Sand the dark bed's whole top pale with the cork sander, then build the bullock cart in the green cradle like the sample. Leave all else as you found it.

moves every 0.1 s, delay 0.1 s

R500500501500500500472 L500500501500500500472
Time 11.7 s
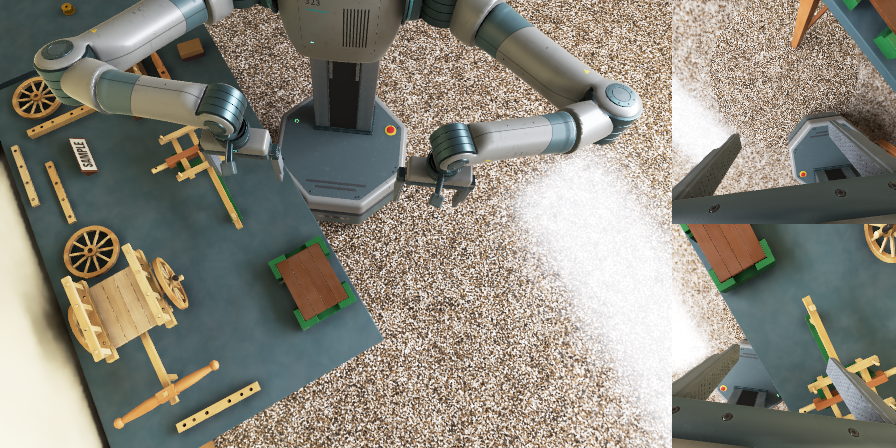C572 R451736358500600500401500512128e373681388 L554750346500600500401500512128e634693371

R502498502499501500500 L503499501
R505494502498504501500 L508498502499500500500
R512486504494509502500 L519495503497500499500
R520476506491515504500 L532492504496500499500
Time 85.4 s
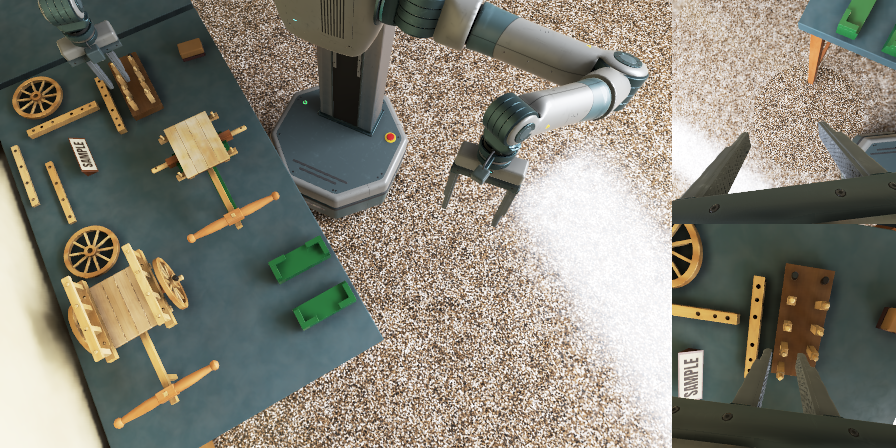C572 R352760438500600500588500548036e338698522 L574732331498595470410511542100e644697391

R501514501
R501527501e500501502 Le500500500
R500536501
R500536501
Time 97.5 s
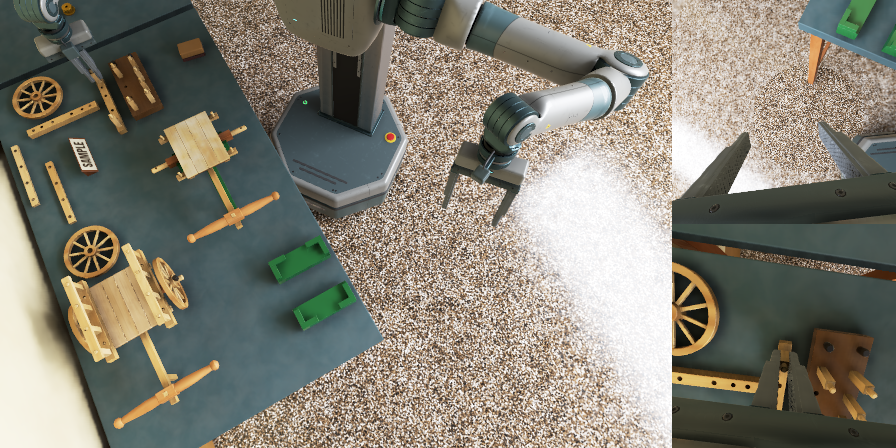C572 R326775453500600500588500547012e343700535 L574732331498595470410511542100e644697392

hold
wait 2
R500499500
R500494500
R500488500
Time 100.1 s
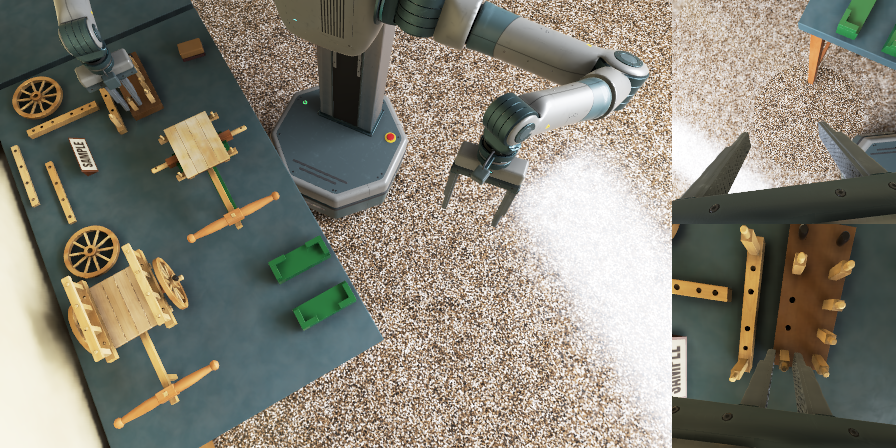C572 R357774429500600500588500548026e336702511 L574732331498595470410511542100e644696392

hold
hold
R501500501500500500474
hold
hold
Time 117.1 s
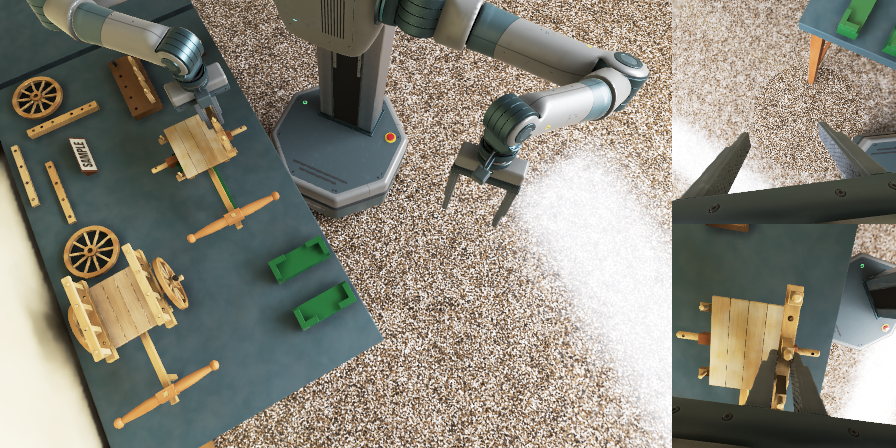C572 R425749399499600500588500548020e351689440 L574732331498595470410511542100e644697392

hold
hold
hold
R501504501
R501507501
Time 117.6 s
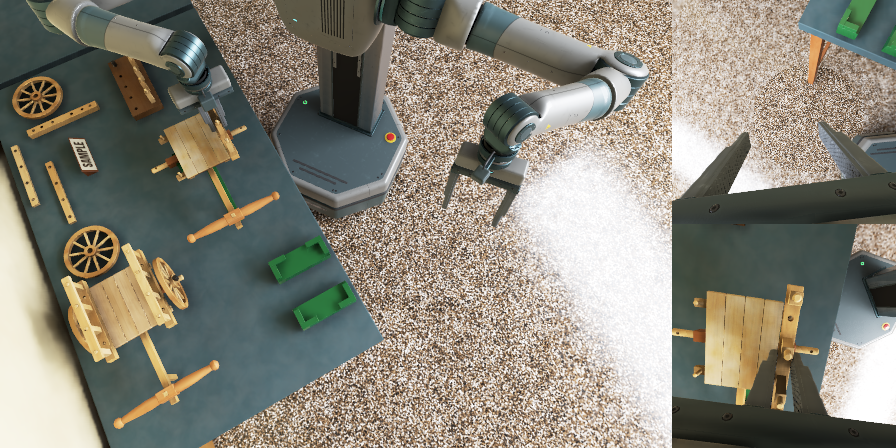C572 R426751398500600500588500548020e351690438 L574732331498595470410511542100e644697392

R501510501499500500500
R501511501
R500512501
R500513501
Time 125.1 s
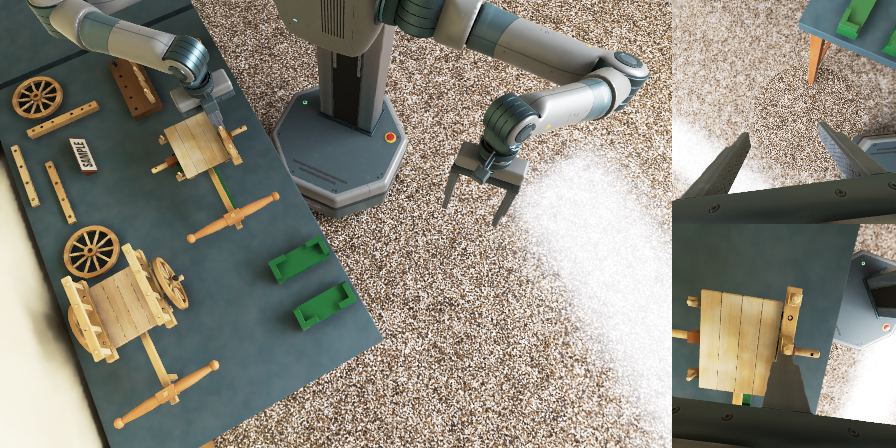C572 R426754398500600500587500549000e351693438 L574732331498595470410511542100e644697392

R498513504
R498515503
R499515502
R499518502
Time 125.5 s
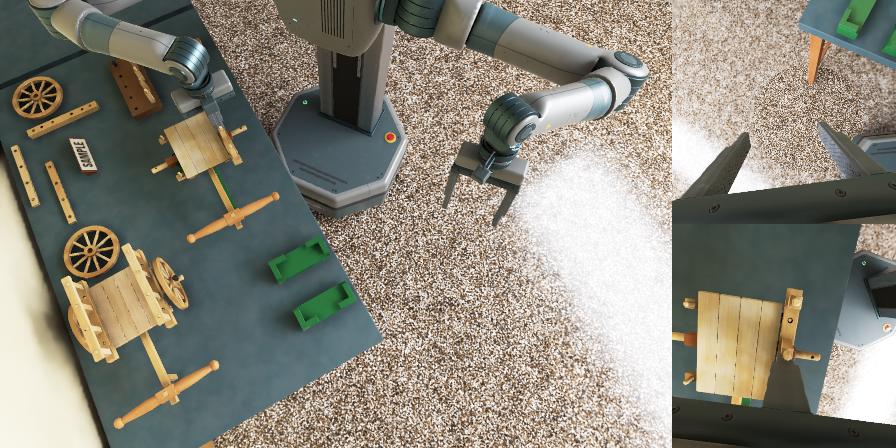C572 R425756399500600500587500549000e351695439 L574732331498595470410511542100e644697392

hold
hold
R499512502
R499506502
R499500502
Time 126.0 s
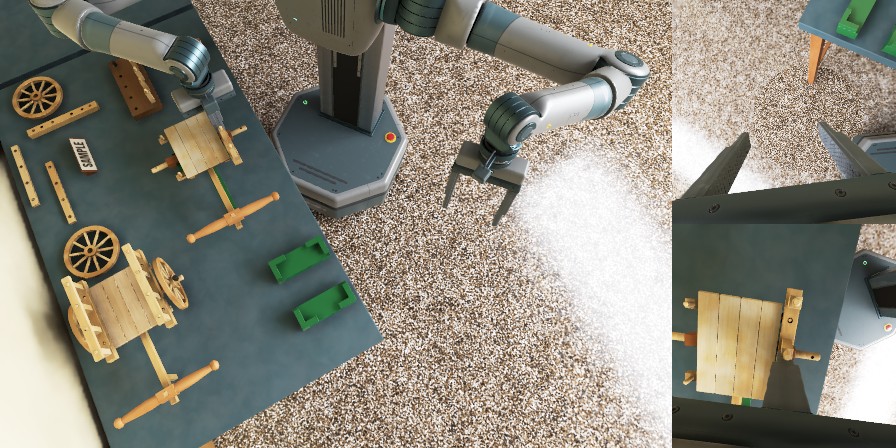C572 R426756399500600500587500549000e351695439 L574732331498595470410511542100e644697392

R499494502
R499493502
hold
hold
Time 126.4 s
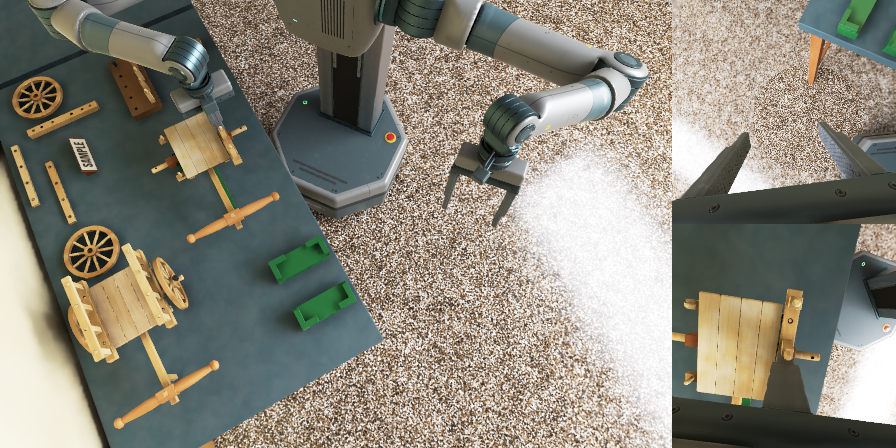C572 R425755399500600500587500549000e351695439 L574732331498596470410511542100e644697392

hold
hold
hold
R500493502499500500526
R500485502e500487502
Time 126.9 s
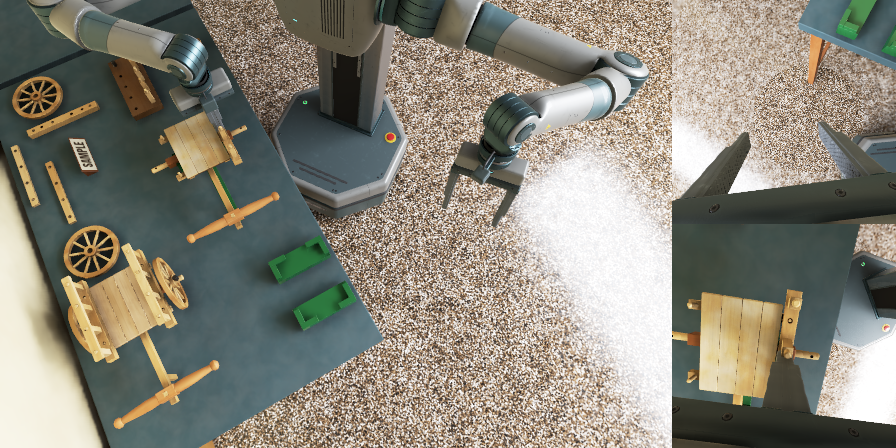C572 R425754399500600500587500549000e351694439 L574732331498595470410511542100e644697392

R499468503e501476503
R497452504e500467506
R492435507e499459512
R486425512e497454520
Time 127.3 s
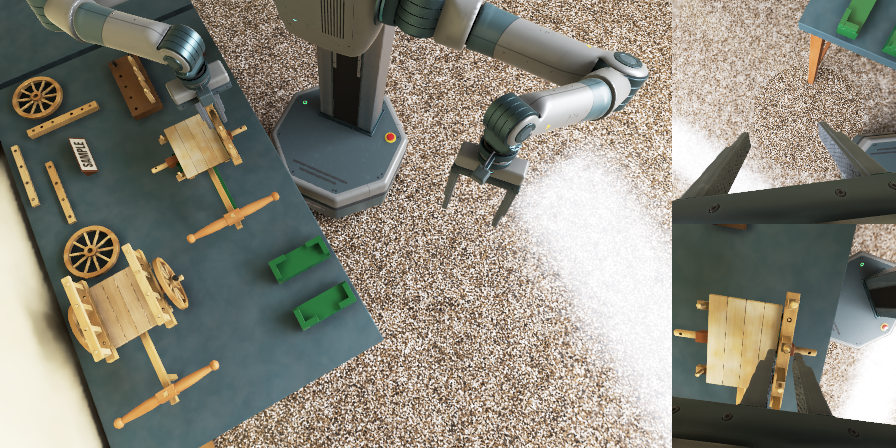C572 R425746400500600499587500549026e351688440 L574732331498595470410511542100e644697392

R478421519
R469422527e490450546
R458431536e484458561
R449442543e482463575
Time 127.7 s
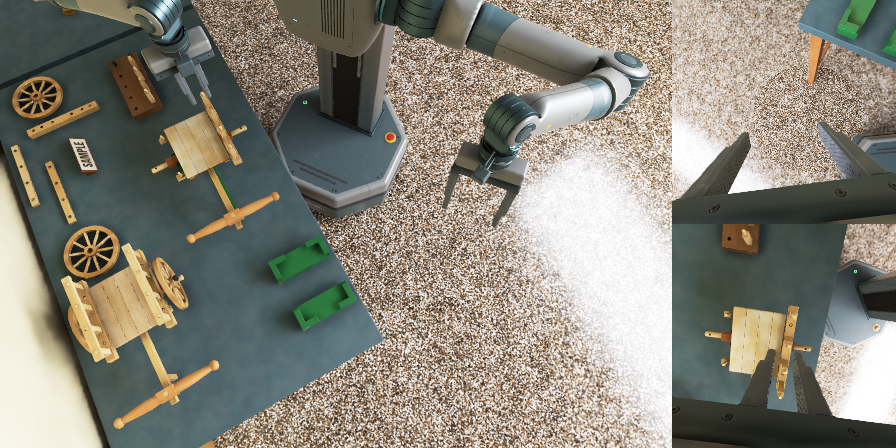C572 R419723404500600499587500549026e349675448 L574732331498595470410511542100e644697392

R442459550e478482583
R436475554e478500585
R433493556e478519585
R431508557e480533586
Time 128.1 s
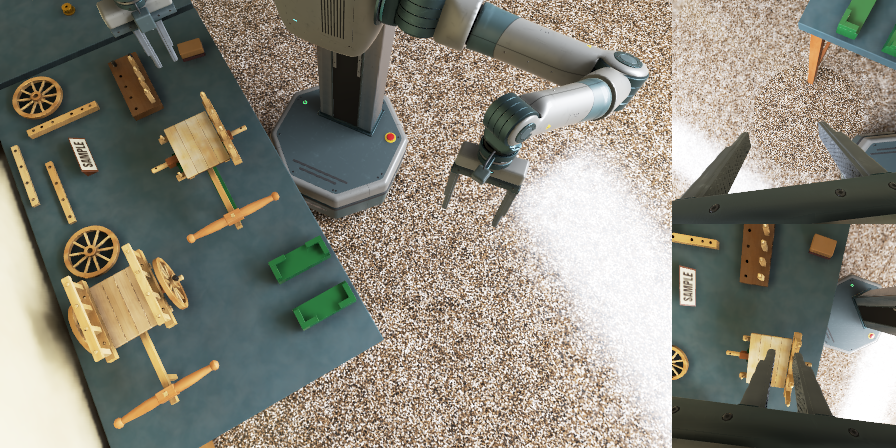C572 R403708417500600499587500549026e343666472 L574732331498595470410511542100e644697392

R433522555e484542584
R436534554e491544583
R440545550501501501500
R444554547
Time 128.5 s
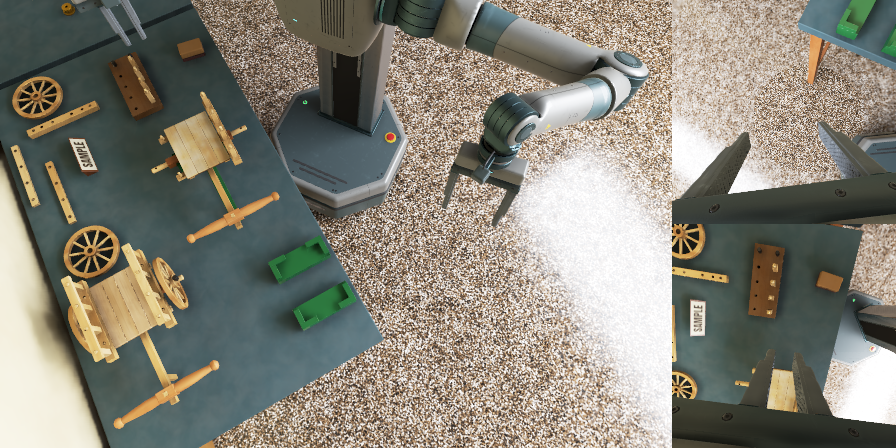C572 R383712434501600499587500549026e337677498 L574732331498595470410511542100e644697392

R450563542
R456570537
R464576532
R471581526
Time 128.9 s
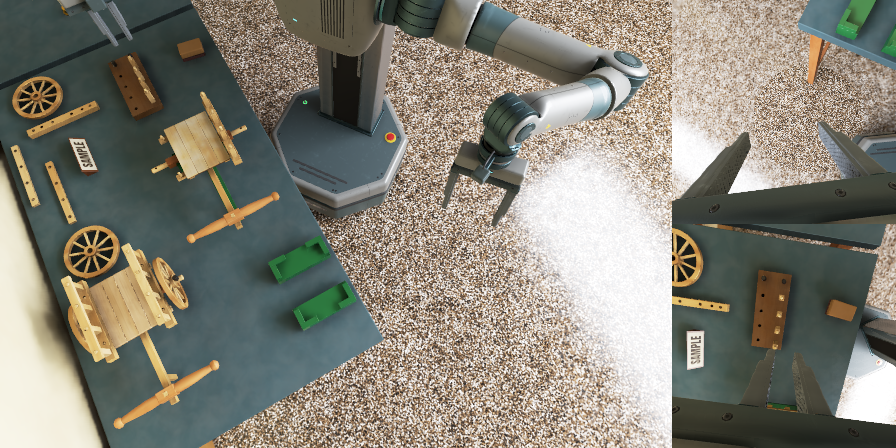C572 R366730446501600500588500548026e338691521 L574732331498595470410511542100e644697392

R479583519
R487583513
R493575508
R497564504
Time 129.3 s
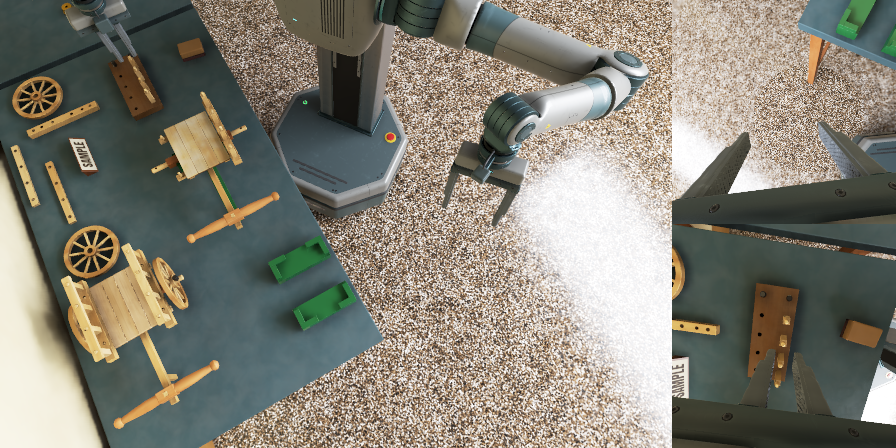C572 R359755453500600500588500548026e342698535 L574732331498595470410511542100e644697392

R499547502
R500533501
R500519501
hold
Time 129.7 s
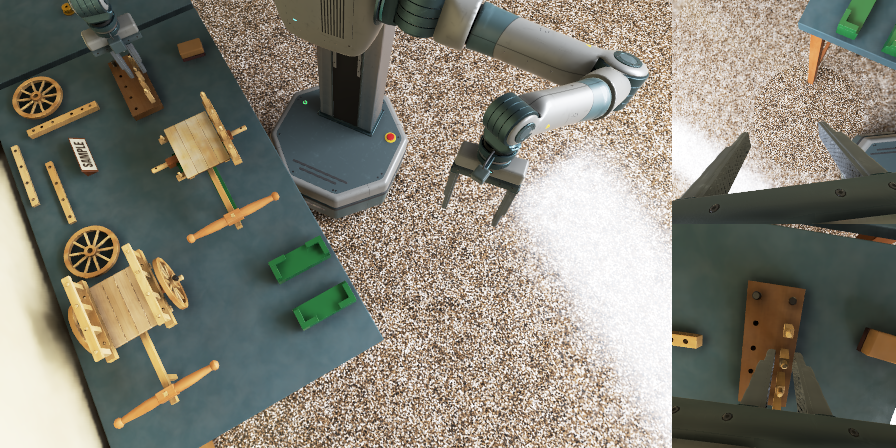C572 R358772454500600500588500548026e343700537 L574732331498595470410511542100e644697392

hold
hold
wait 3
R501500500
hold
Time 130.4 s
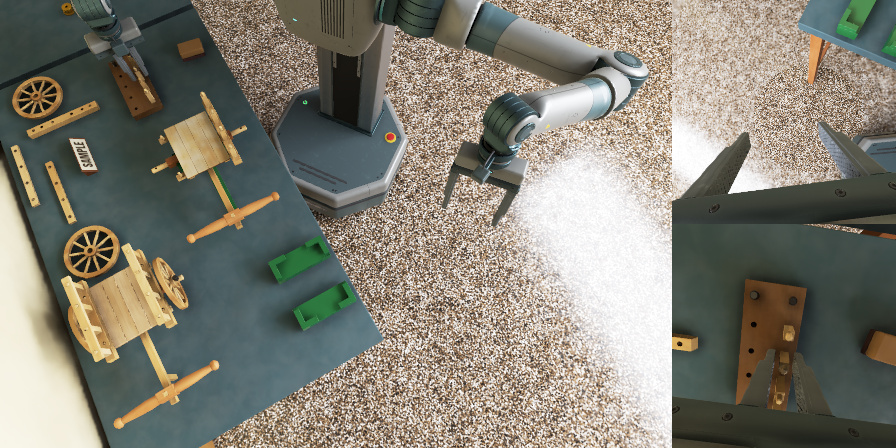C572 R358774454500600500588500548026e343700537 L574732331498595470410511542100e644697392

hold
hold
R500500500
hold
hold
R500500500500500500474
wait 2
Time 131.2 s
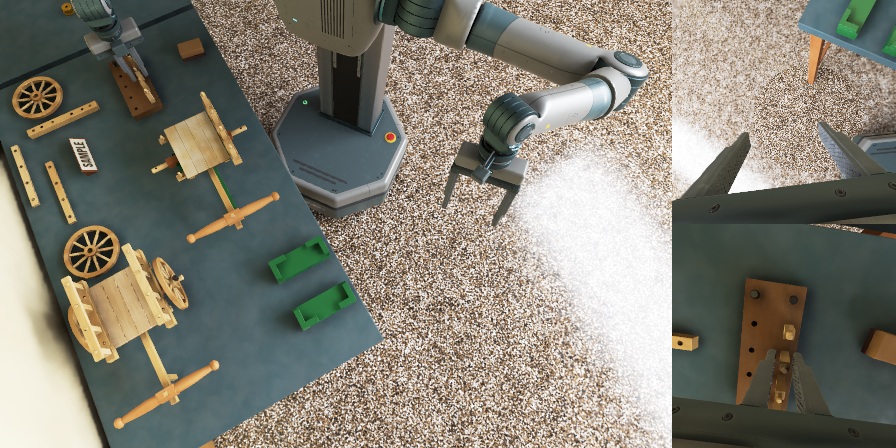C572 R358774454500600500588500548012e343700537 L574732331498595470410511542100e644697392

hold
R500497501
R501492501
R500486500
R498481499
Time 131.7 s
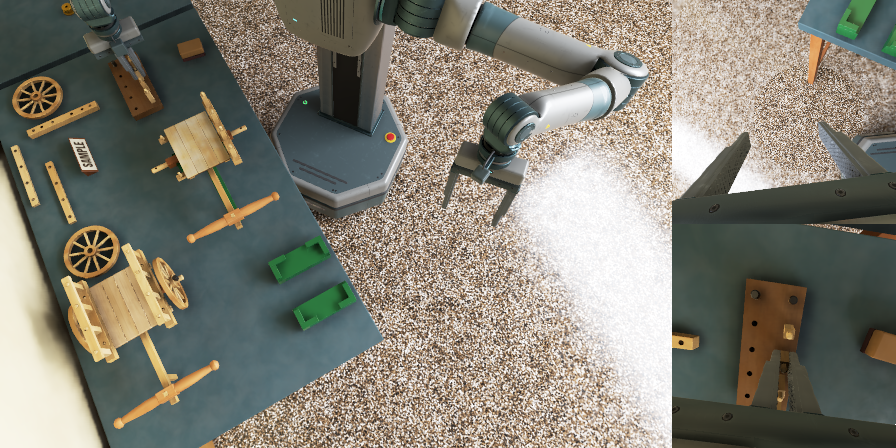C572 R358773454500600500588500548012e343700537 L574732331498595470410511542100e644697392

R490479495
R480478489
R465481481
R451485472
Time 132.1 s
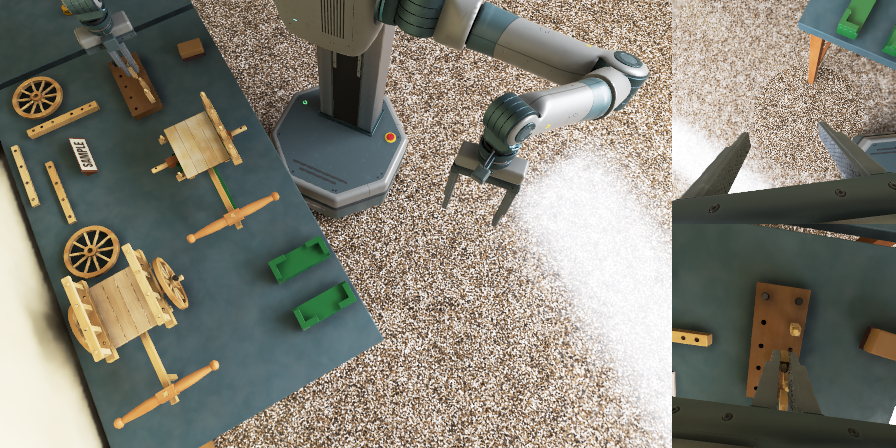C572 R355766452500600500588500548012e343700536 L574732331498595470410511542100e644697392

R439490466
R432495461
R428500460e488496457 Le500500500
R427503459
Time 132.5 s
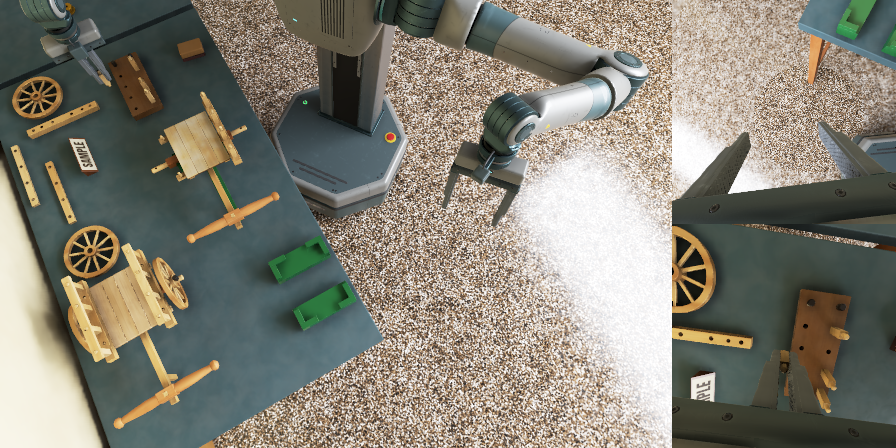C572 R339763443501600500588499548012e340699528 L574732331498595470410511542100e644697392

R426505459
R426507459
R426508459
R426510459
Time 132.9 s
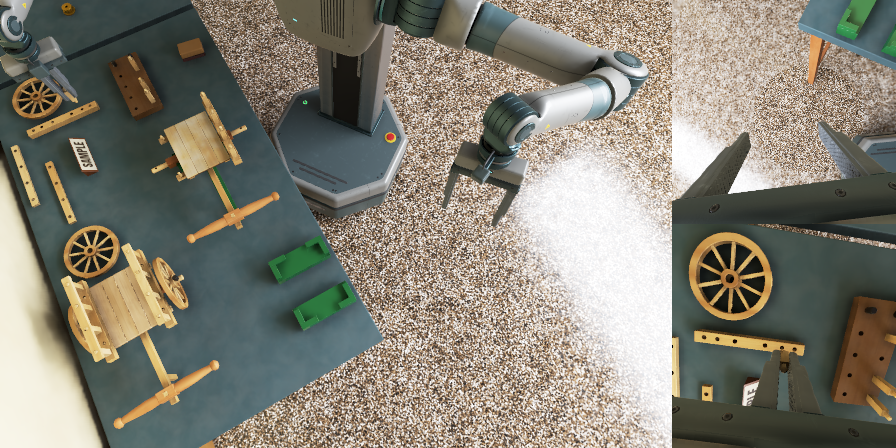C572 R317764430501600500588499548012e336698513 L574732331498595470410511542100e644697392

R430510461
R437510465
R449509471
R462506479
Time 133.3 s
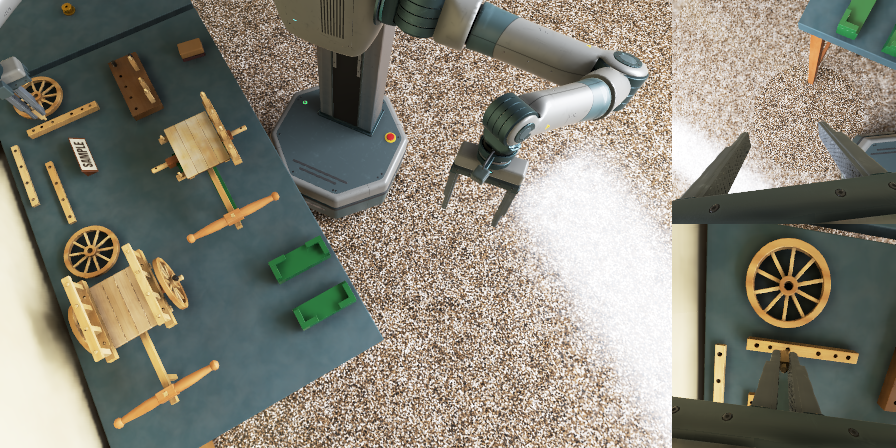C572 R294768417501600500588499548012e335699493 L574732331498595470410511542100e644697392

R475504487
hold
hold
hold
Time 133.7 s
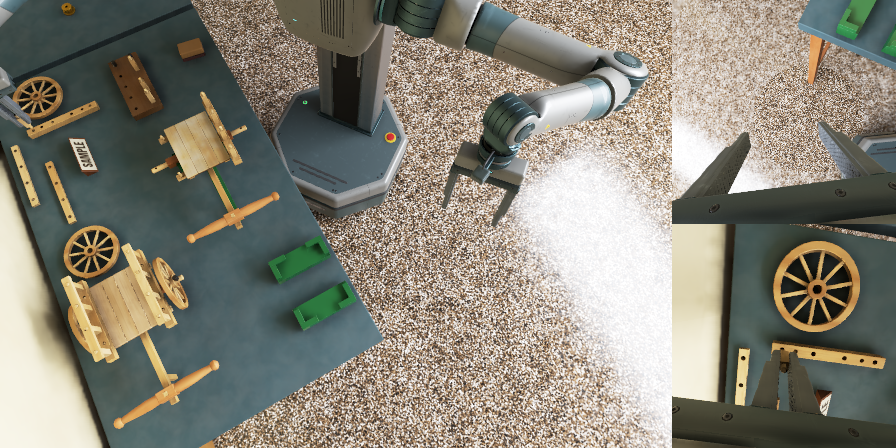C572 R286769412500600500588500548012e336700482 L574732331498595470410511542100e644697392

hold
R500500500
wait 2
R501504500
R501509500
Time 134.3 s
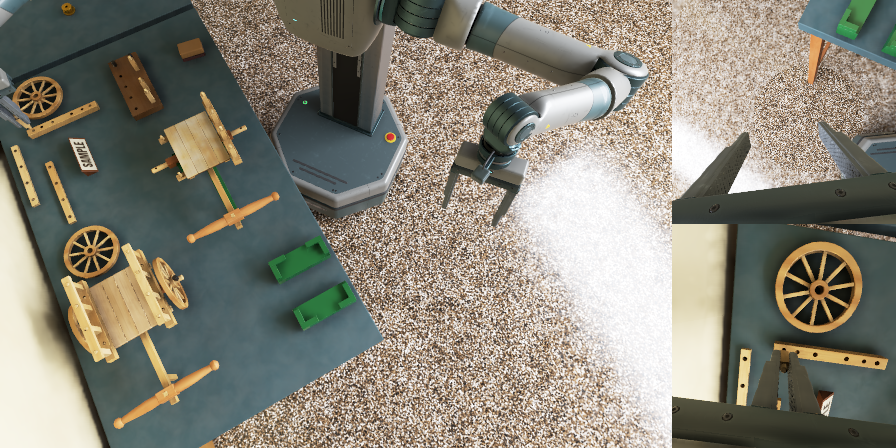C572 R285769412500600500588500548012e336700481 L574732331498595470410511542100e644697392

R500512500
R500512500
R500513500
R501513500
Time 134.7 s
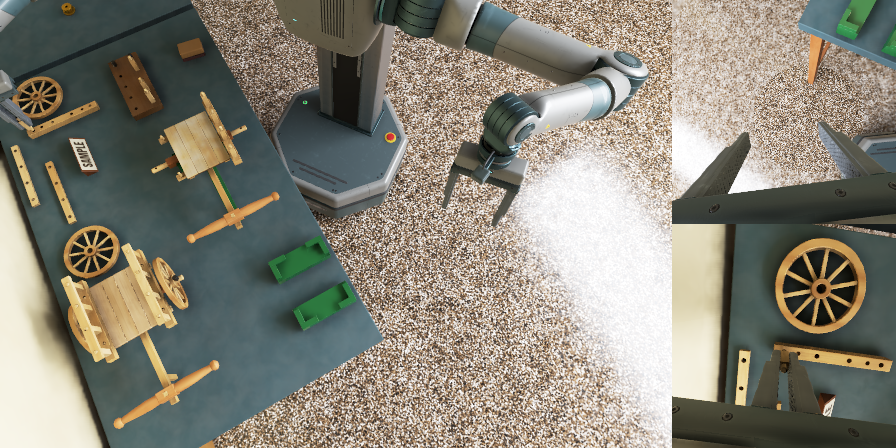C572 R285772412500600500588500548012e336701481 L574732331498595470410511542100e644697392

R501514501
R500514501
R500513501
R500510501
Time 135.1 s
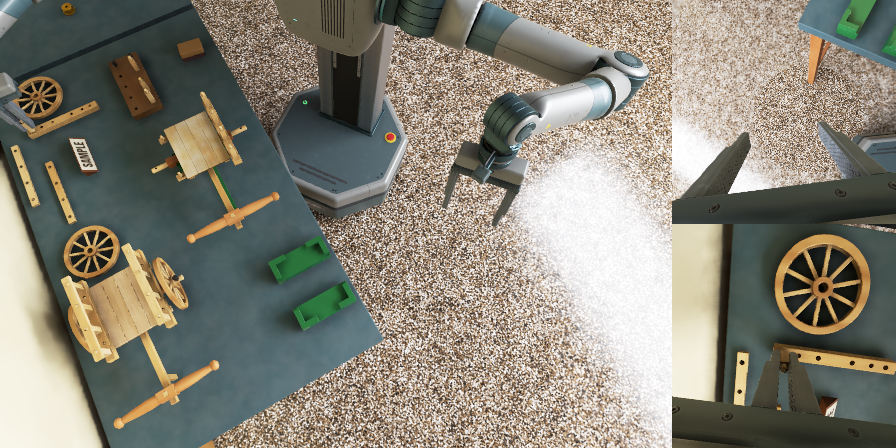C572 R286774412499600500588501548012e336702480 L574732331498595470410511542100e644697392

R500505501
R500502501
R500501501e500497501
Re500497500
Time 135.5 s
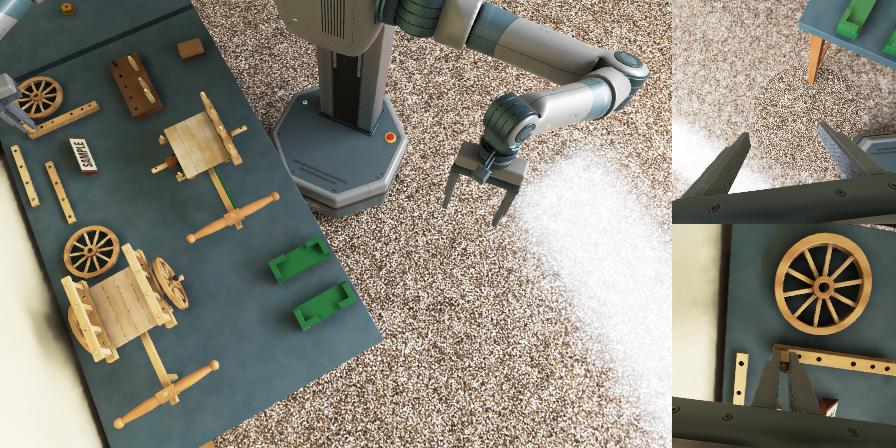C572 R286775412500600500588500548012e336702480 L574732331498595470410511542100e644697392

hold
hold
hold
hold
R500501501500500500514
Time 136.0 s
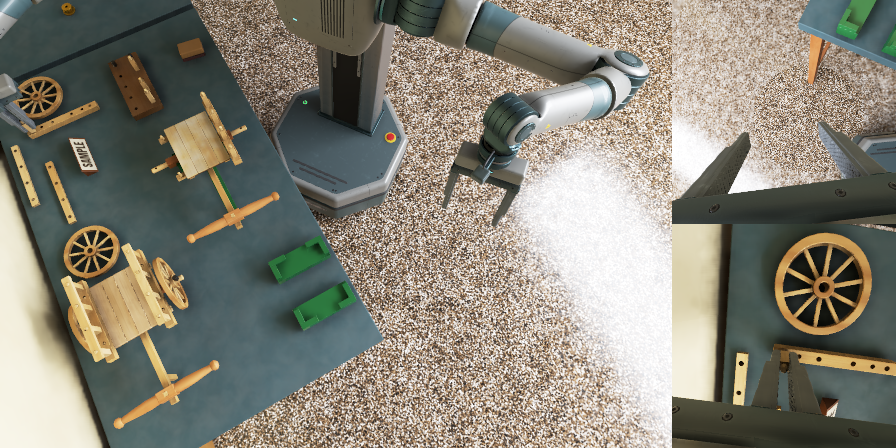C572 R285775412500600500588500548012e336702480 L574732331498595470410511542100e644696392

hold
hold
hold
R501496501
R501490501
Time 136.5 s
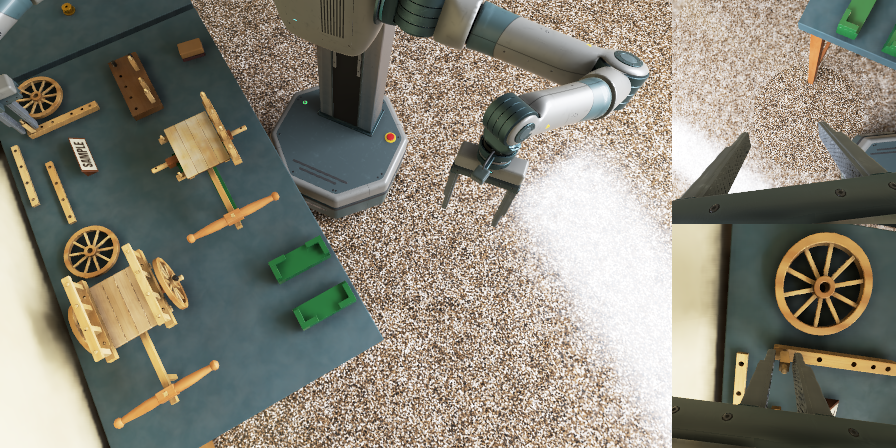C572 R285775412500600500588500548026e336702480 L574732331498595470410511542100e644696392

R501482501
R500473501
R504467502
R511464505
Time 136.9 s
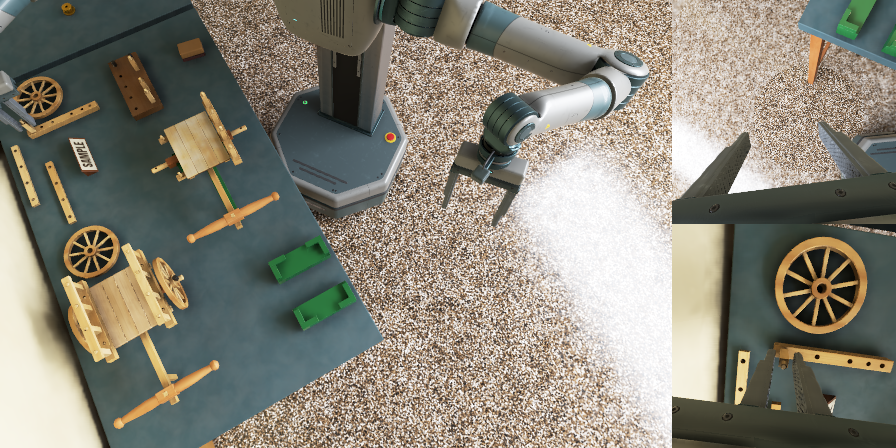C572 R286771412500600500588500548026e336700481 L574732331498595470410511542100e644696392

R527465511
R545469520
R562474527
R573480532
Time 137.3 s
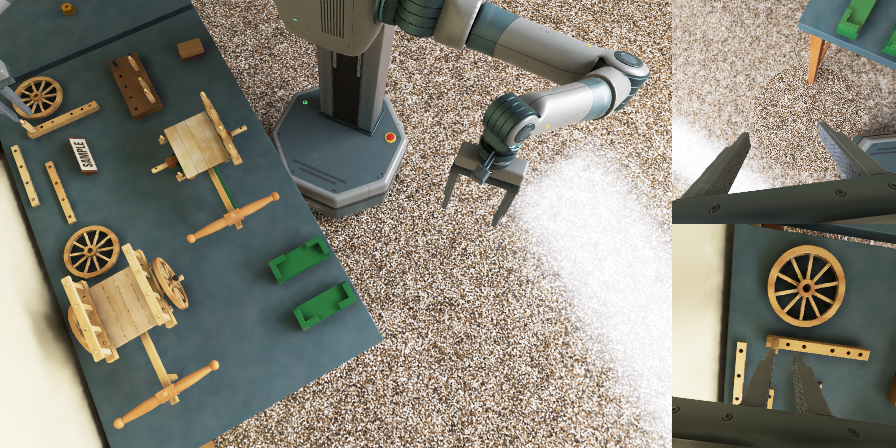C572 R289762413500600500588500548026e335696487 L574732331498595470410511542100e644696392

R580486535
R583491536
R585495537
R586498537
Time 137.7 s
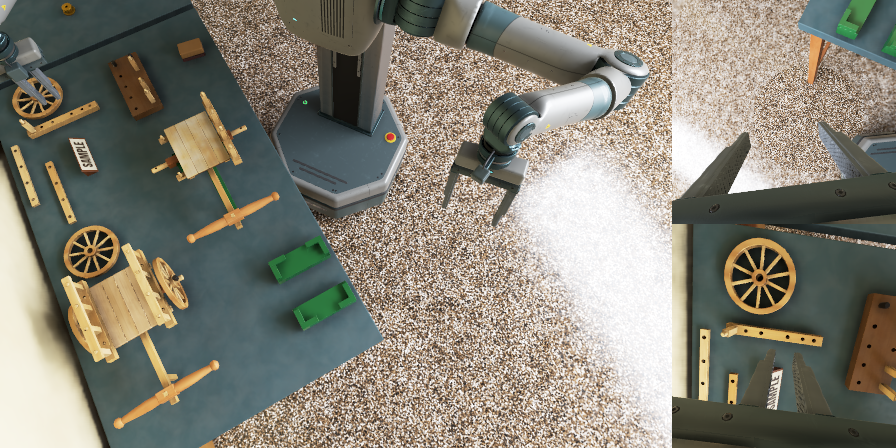C572 R314755424498600500588501548026e335696506 L574732331498595470410511542100e644696392

R586502537
R585505537
R582509535
R577512533
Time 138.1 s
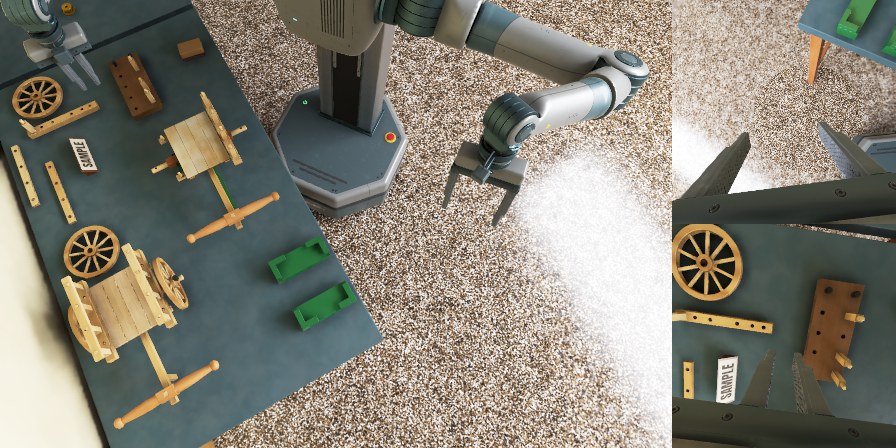C572 R339755434498600500588502548026e337697519 L574732331498595470410511542100e644696392

R564518528
R547523521
R529531513
R515538507
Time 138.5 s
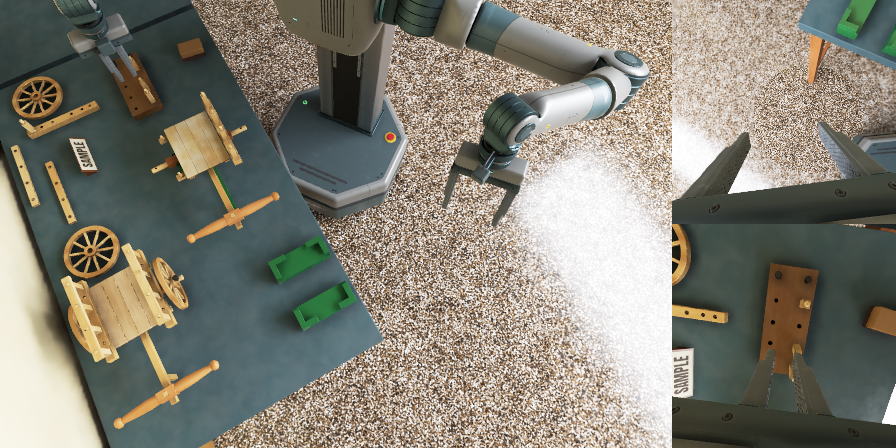C572 R359759443498600500588501548026e339698525 L574732331498595470410511542100e644696392

R507539504
R503533502
R502524502
R501513501
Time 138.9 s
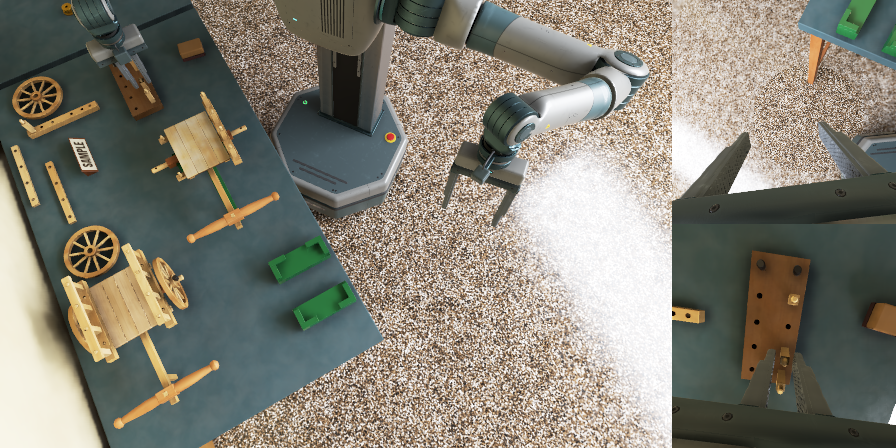C572 R363771444500600500588500548026e339700525 L574732331498595470410511542100e644696392

hold
hold
hold
hold
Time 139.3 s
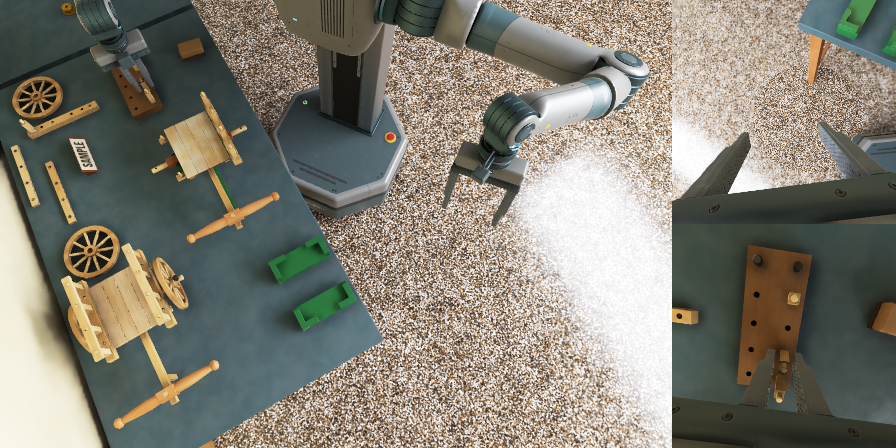C572 R363774444500600500588500548026e339701525 L574732331498595470410511542100e644696392

R500500501500500500474
hold
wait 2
R501497501
R501492501
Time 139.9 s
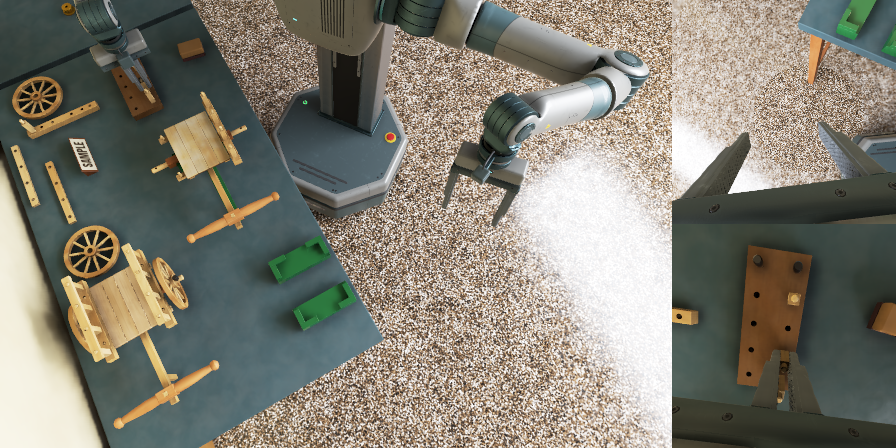C572 R363774444500600500588500548012e339701525 L574732331498595470410511542100e644696392

R499486500
R497480499
R489478496
R478477492
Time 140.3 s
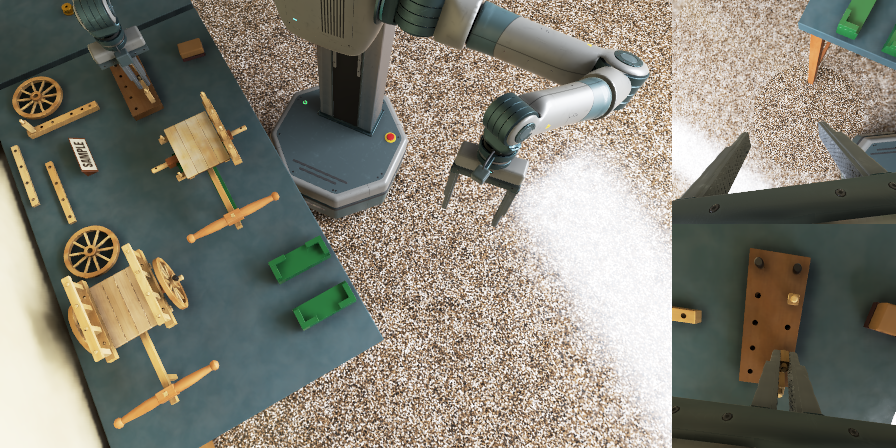C572 R363771444500600500588500548012e339700526 L574732331498595470410511542100e644696392

R462481486
R446485479e497494488 Le500501500
R434491474
R427496471
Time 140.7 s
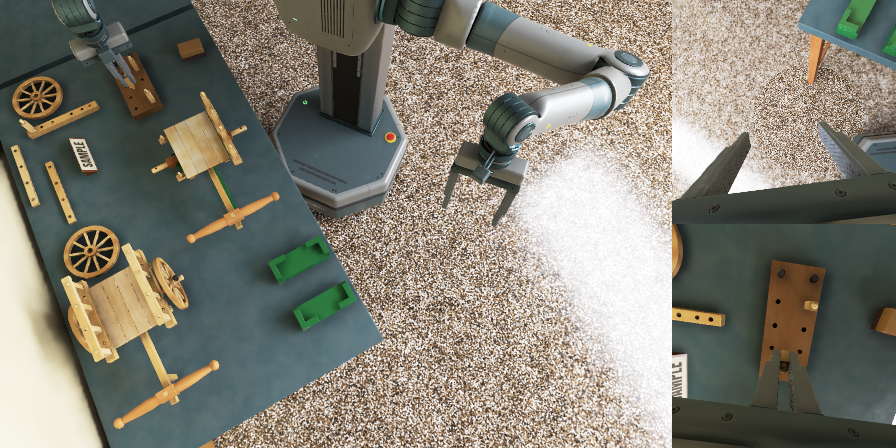C572 R354764441501600500588499548012e339699524 L574732331498595470410511542100e644696392

R424501471
R422506471
R422509471
R422511471
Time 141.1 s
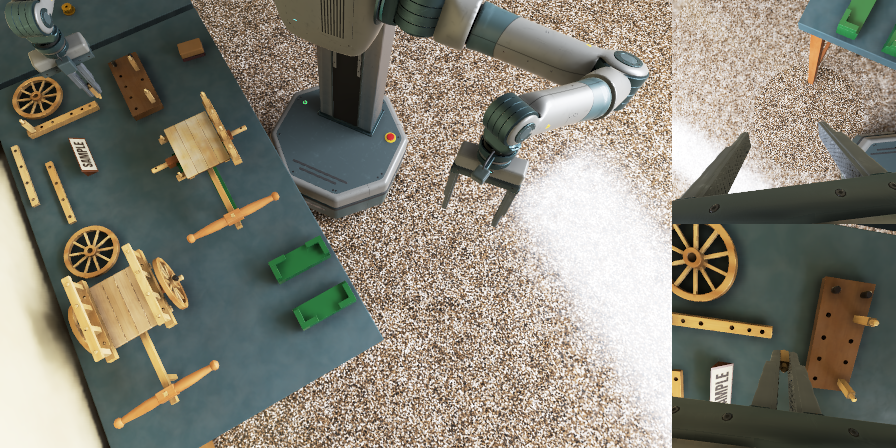C572 R331764432501600500588499548012e337698516 L574732331498595470410511542100e644697392

R426511472e495499457 Le500501500
R433511475
R446510479
R460507485
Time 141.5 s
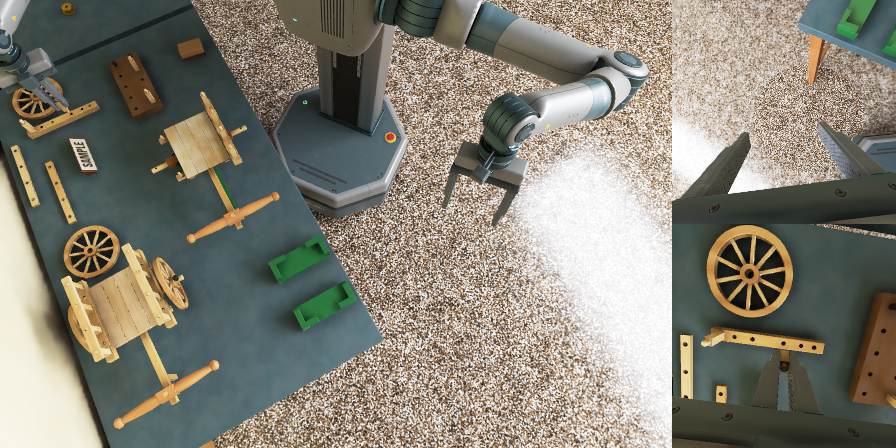C572 R309767423502600500588498548012e335698503 L574732331498595470410511542100e644697392

R474505490
hold
hold
hold
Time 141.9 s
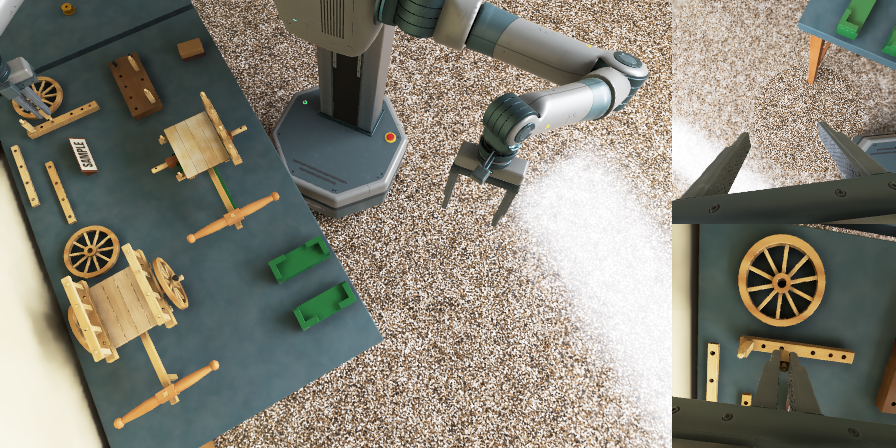C572 R298769419500600500588500548012e335698495 L574732331498595470410511542100e644697392

hold
hold
R500504501
R500508501
R500512501
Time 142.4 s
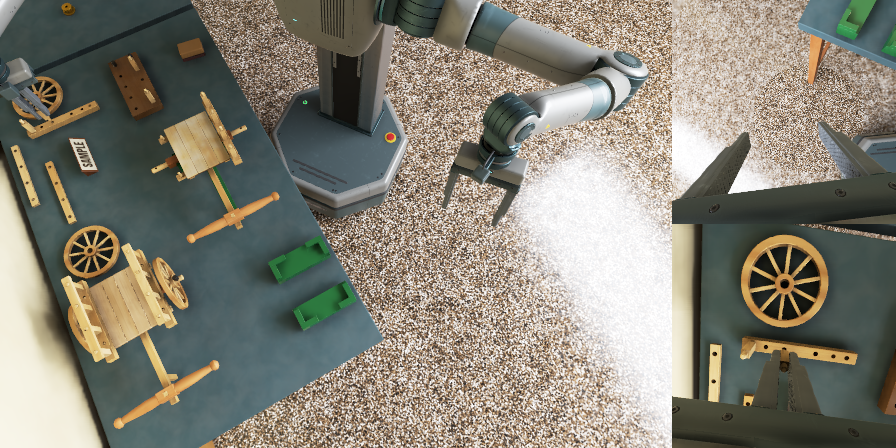C572 R298769419500600500588500548012e335698495 L574732331498595470410511542100e644697392

R500513500
R500513500
R500513500
R500514501
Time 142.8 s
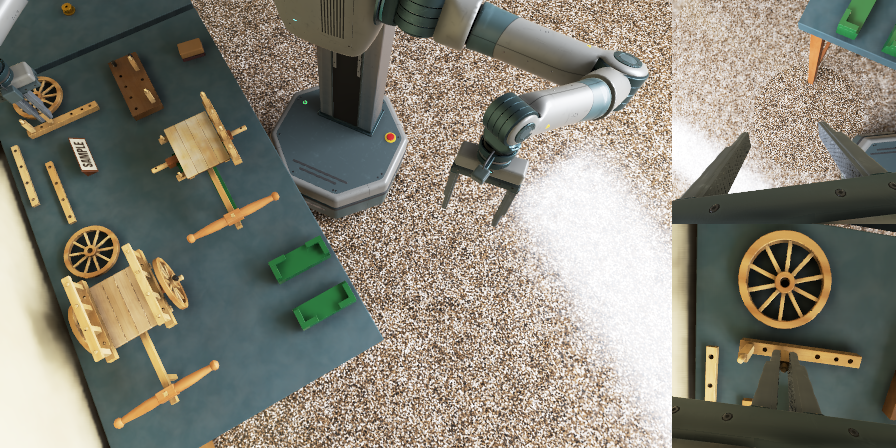C572 R298773419500600500588500548012e335700495 L574732331498595470410511542100e644697392

R500514501
R500512501
R500508501
R500504501
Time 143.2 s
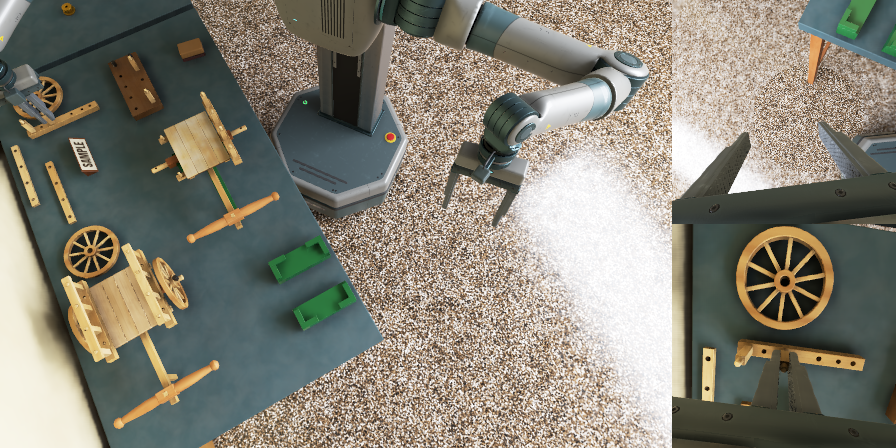C572 R298775419500600500588500548012e335701495 L574732331498595470410511542100e644697392

R500501501
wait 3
R500500501
hold
hold
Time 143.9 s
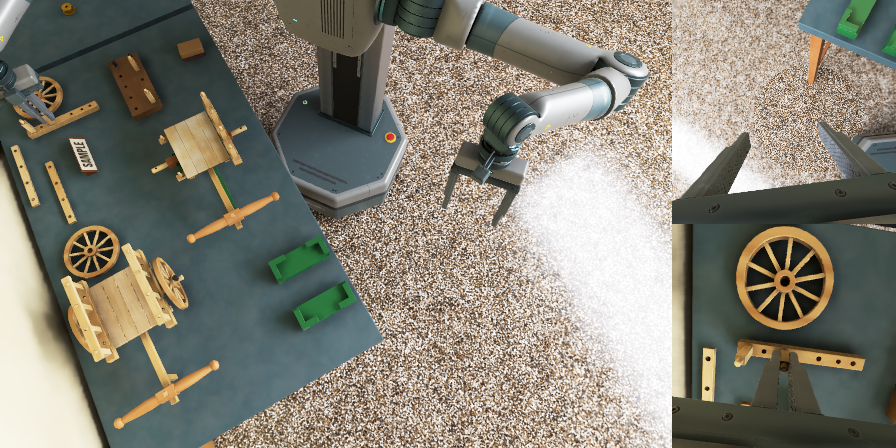C572 R298775419500600500588500548012e335701495 L574732331498595470410511542100e644697392

hold
R500500501500500500514
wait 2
R501495500
R501489500
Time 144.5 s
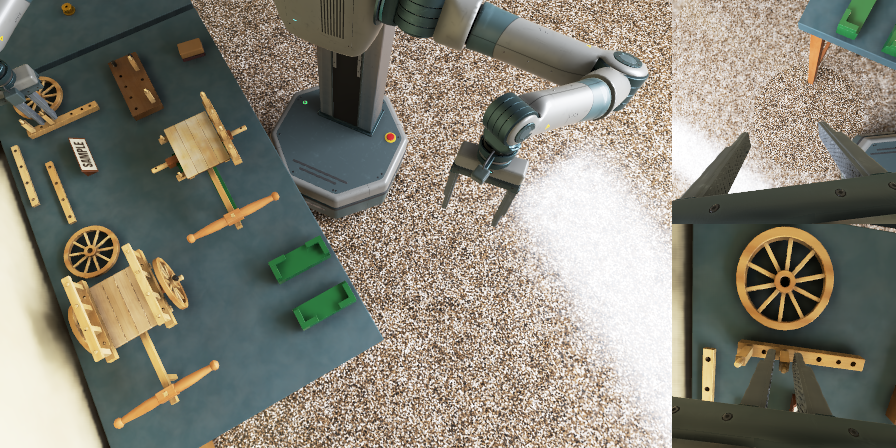C572 R298775419500600500588500548026e335701495 L574732331498595470410511542100e644697392

R501479500
R501472501
R504467505
R510466509
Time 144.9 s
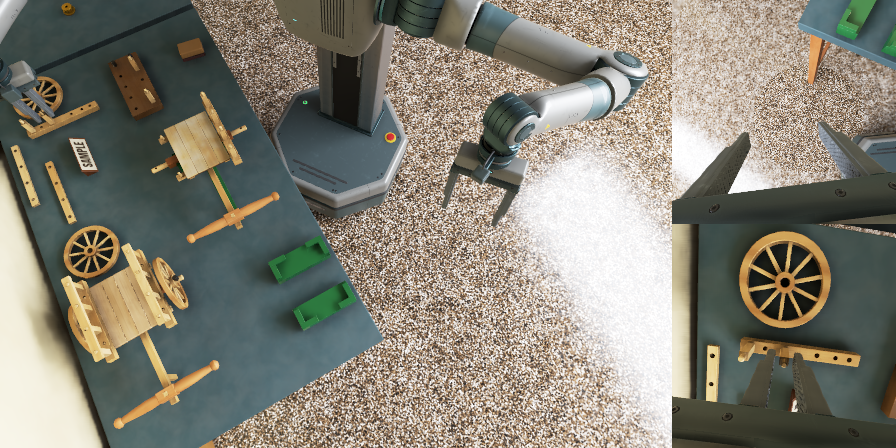C572 R298770419500600500588500548026e335699495 L574732331498595470410511542100e644697392

R524468520
R538471532
R552477543
R561483550
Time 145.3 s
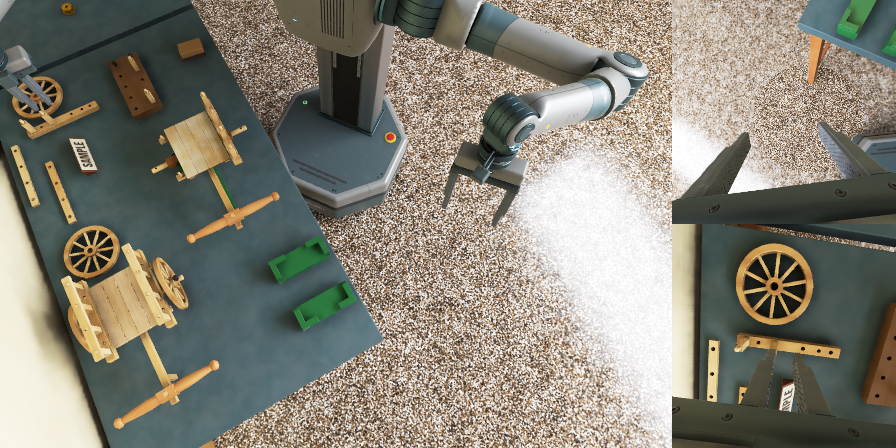C572 R303760423500600500588500548026e335697502 L574732331498595470410511542100e644697392

R567490554
R569497556
R570502557
R570507557
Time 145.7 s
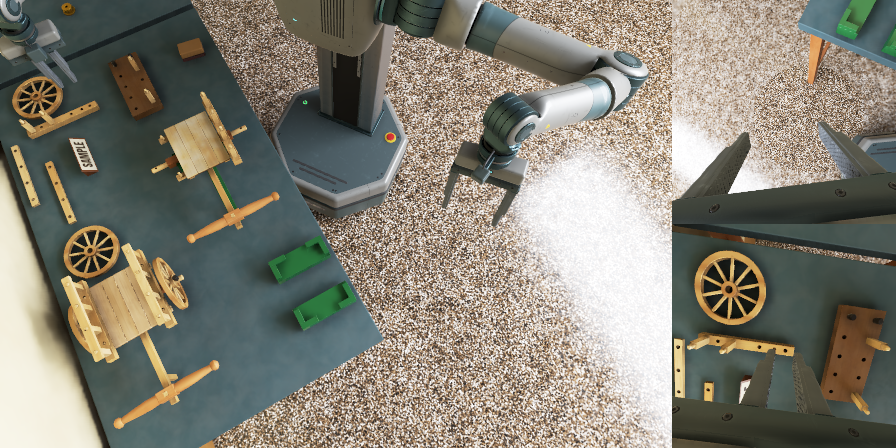C572 R322756438499600500588501548026e338697521 L574732331498595470410511542100e644697392

R569510555
R565513552
R554517543e520507543 Le500500500
R542521534
